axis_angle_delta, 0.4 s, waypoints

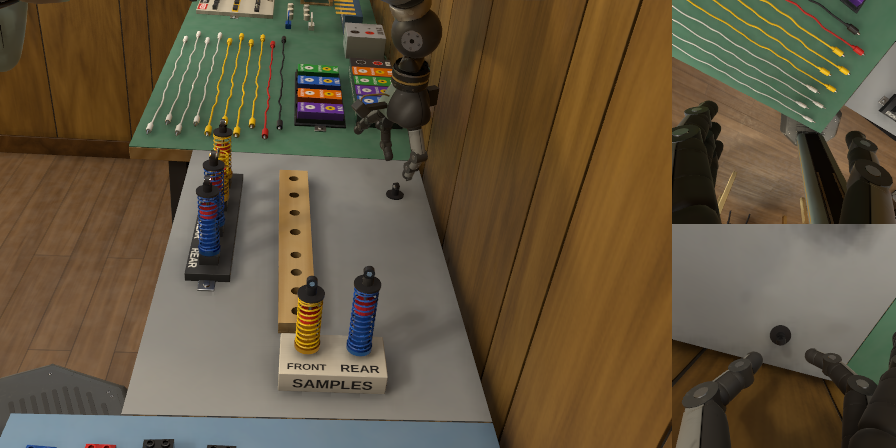R 678 -192 890, 6 7 -100, -1 100 7, 44, tips 0 -32 145, 23 102 129, 0 30 147, -23 102 130. L 445 276 1079, 0 0 -100, 0 -100 0, 126, tips 0 76 145, 23 -74 147, 0 -74 147, -23 -74 147. Base. Camera 52 -1052 1451, 43 72 -55, 88 -46 8

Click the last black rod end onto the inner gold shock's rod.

right position: 0.1 0.1 -1.2; rotation: 0.30 -0.87 -0.38 0.6; gripper: 4.4; thumb: 0.0 0.0 0.0; index: 0.0 0.0 0.0; middle: 0.0 0.1 0.0; ring: 0.0 0.0 0.0
left position: 0.0 0.0 0.0
base: 0.0 0.0 0.0
